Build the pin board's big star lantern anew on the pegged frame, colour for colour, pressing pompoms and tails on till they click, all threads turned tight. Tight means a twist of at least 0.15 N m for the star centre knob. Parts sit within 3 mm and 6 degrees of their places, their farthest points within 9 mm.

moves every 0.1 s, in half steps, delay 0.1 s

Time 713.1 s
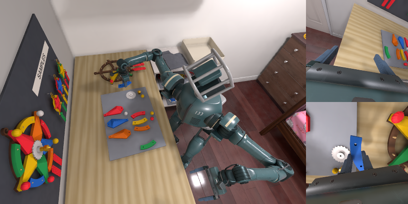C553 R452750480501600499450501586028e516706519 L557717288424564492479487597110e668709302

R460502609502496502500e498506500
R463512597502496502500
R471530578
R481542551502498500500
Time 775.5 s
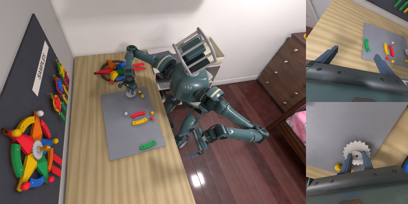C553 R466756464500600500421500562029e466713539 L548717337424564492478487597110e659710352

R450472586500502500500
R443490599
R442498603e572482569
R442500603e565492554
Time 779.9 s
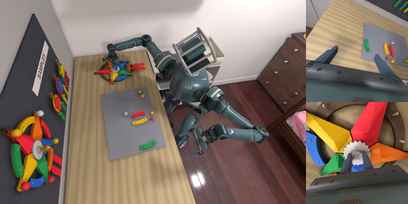C553 R425761535500600500425500566032e495704564 L548717337424564492478487597110e659710352

R500496502
R500488500
R500476498
R505456488
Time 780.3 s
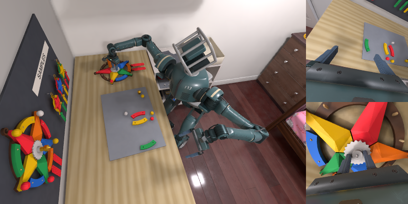C553 R425760536500600500425500566038e495704564 L548717337424564492478487597110e659710352

R514442475500502500500e500502500
R533454447500504500500e504506502
R549476420500506500500e504506502
R559492407500506500500
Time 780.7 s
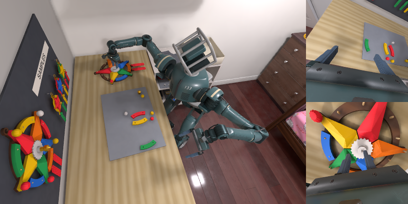C553 R429750530500600500426500567038e496704564 L548717337424564492478487597110e659710352

R561498405500508498500
R561500403498508498500
R561502401498508498500
R561502401498506498500
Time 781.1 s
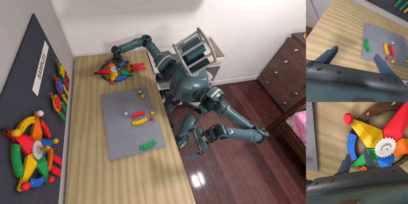C553 R441749511500600500429499571038e495704563 L548717337424564492478487597110e659710352

R559500403500506498500
R561500403500508500500
R561500403500508500500
R561500403498508498500
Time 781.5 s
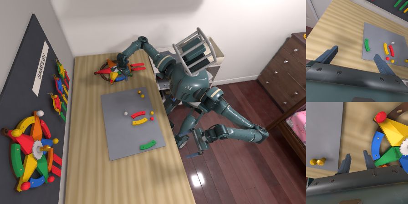C553 R454749491500600501433499574038e486706558 L548717337424564492478487597110e659710352

R561500403498506498500
R561500403500508498500
R561500403500508500500e422518407 Le498500500
R561500405500508500500
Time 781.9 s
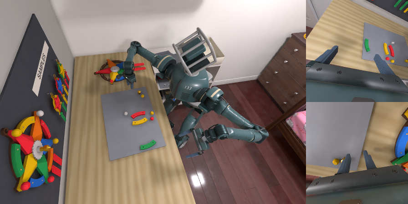C553 R467749471500600500437500578038e471710545 L548717337424564492478487597110e659710352

R561500405500508500500
R561502405500508498500
R561500403500508500500
R561500405500508500500e468500365
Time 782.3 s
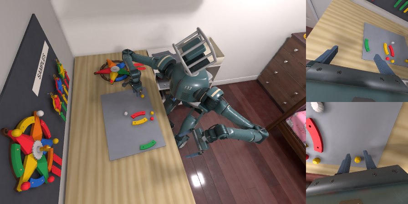C553 R479749452500600500441500581038e457713521 L548717337424564492478487597110e659710352

R561500405500506500500e480486370
R561500405498506500500e491474375
R561500403498508500500e503478376
R561500405500508500500e513484379
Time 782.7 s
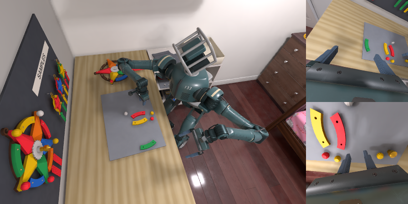C553 R492749432500600500445499584038e452711493 L548717337424564492478487597110e659710352

R559502407500508500500
R554506415498506500500
R545510428498504500500
R528518454
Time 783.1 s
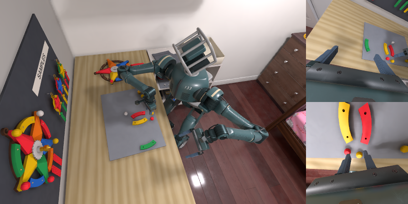C553 R504749413500600501450499586038e456709469 L548717337424564492478487597110e659710352

R514522477498502500500
R505516494
hold
hold
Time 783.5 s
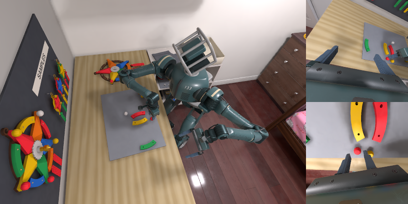C553 R508753407500600500451500587038e459710462 L548717337424564492478487597110e659710352

hold
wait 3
R502510500
R504520502
R504534502
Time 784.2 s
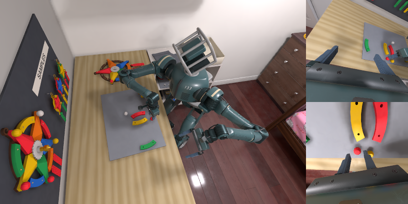C553 R509754407500600500451500587038e459711463 L548717337424564492478487597110e659710352

R502540502
R500536502
R500528500
R500516500
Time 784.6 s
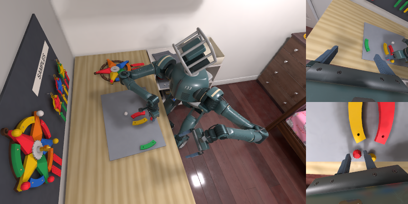C553 R509761407500600500451500587038e458715463 L548717337424564492478487597110e659710352

R500506500
hold
hold
R500500500502498500462
hold
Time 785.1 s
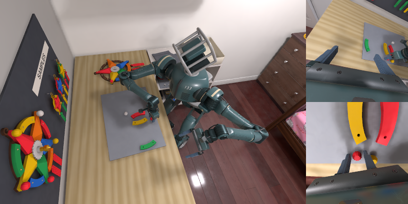C553 R509763407500600500451500587038e458716463 L548717337424564492478487597110e659710352

R500500500500500500500
hold
hold
hold
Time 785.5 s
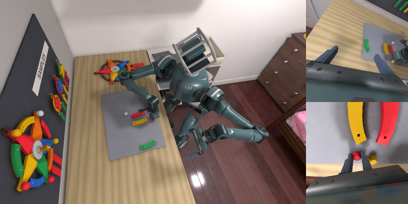C553 R509763407500600500451500587024e459716463 L548717337424564492478487597110e659710352

R500494500
R500480500
R498460500
R498436504
R484434523500502500500
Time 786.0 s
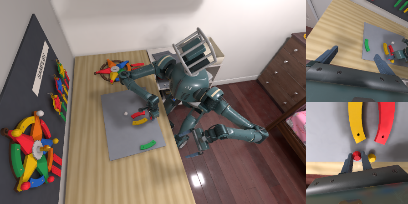C553 R509759407500600500451500587024e458714463 L548717337424564492478487597110e659710352

R463448551500504500500
R445472577500506498500
R438488591500506498500
R435498595502506500500
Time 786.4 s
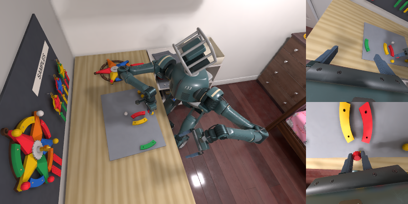C553 R502748417500600499453501588024e455709474 L548717337424564492478487597110e659710352

R435500595502506500500
R435500593502506500500
R435500593500508500500
R435500595500508500500
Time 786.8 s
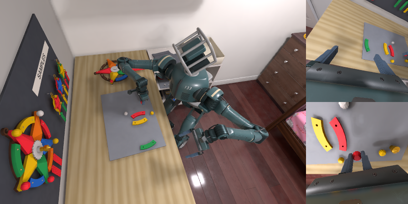C553 R489748436500600500457500590024e452710500 L548717337424564492478487597110e659710352

R437500597500506500500
R443500599502506500500
R447500602502508500500
R452500604500508500500
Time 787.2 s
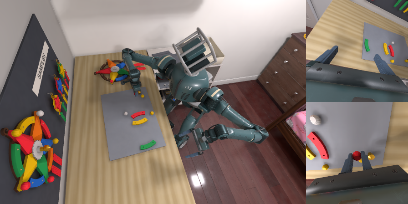C553 R476748456500600499461501592024e459711528 L548717337424564492478487597110e659710352

R458500607500506500500
R466500609500506502500
R472500612502508502500
R480498615502508500500e607492582
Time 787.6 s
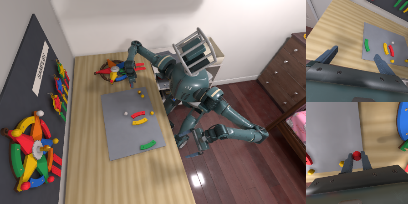C553 R467748478500600499466501594024e477709551 L548717337424564492478487597110e659710352

R486500613500506500500e610500568
R490500614500506500500
R494500616500506500500
R494506606502506500500
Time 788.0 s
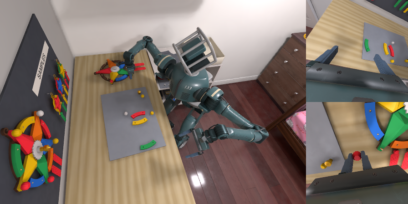C553 R463748501500600499471501596024e500708566 L548717337424564492478487597110e659710352

R494520590502506502500
R496532562e553506511
R499534532
R499524508
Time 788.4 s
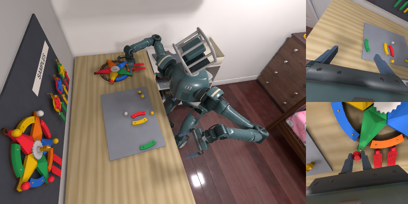C553 R462752520500600500474500597024e517707571 L548717337424564492478487597110e659710352

R500512500
hold
hold
hold
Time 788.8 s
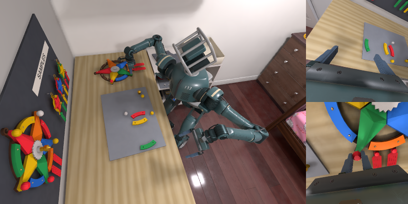C553 R462755521500600500474500597024e518708571 L548717337424564492478487597110e659710352

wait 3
R500502500
R500506502
R500510504
R500512504
R500510502
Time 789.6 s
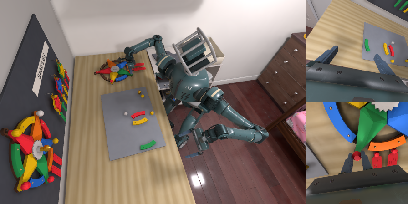C553 R462756521500600500474500597024e518708571 L548717337424564492478487597110e659710352

R500508502
R500508502
R500510500
R500510500
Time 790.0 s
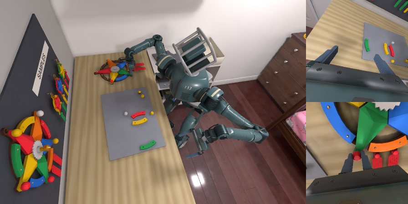C553 R462758522500600500474500597024e519708571 L548717337424564492478487597110e659710352

R500510500
R500510500
R500510500
R500510500
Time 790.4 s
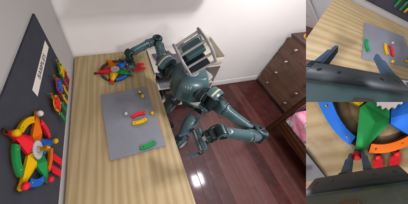C553 R462760521500600500474500597024e519708571 L548717337424564492478487597110e659710352

R500514500
R500514500
hold
R500510500
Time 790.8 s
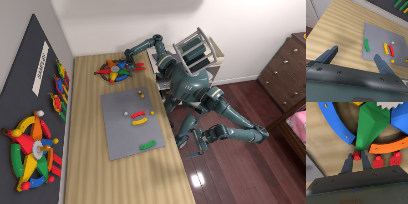C553 R462761521499600500474500597025e519707571 L549717337424564492478487597110e659710352

R500504500
R500502500
hold
hold
R500502500500500498513
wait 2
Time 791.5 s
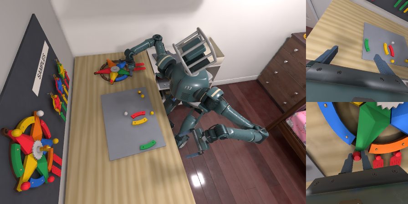C553 R462761521500600500474500597029e519707571 L548717337424564492478487597110e659710352

hold
R500498500
hold
R500494500
